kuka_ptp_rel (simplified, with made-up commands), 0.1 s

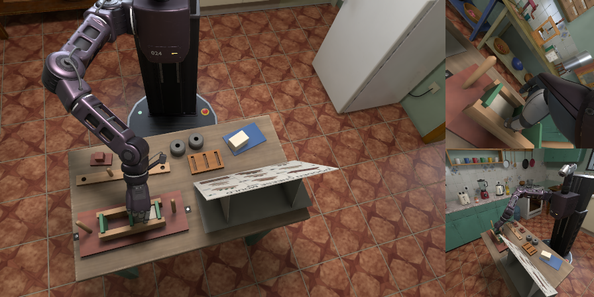R joints 105 20 -121 77 -111 48 -121, 655 -70 110, 9 -15 -99, 98 19 6, 39, tips 13 4 105, 13 74 105, 5 37 62, -8 34 55, -18 33 50. Torso joints 507. Base. Camera 904 51 986, -45 13 -88, 9 99 11

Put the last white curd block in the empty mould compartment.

PTP_REL {A1 1.61, A2 0.12, A3 0.99, A4 1.26, A5 1.78, A6 1.16, A7 -0.80}
GRIP(39.5)
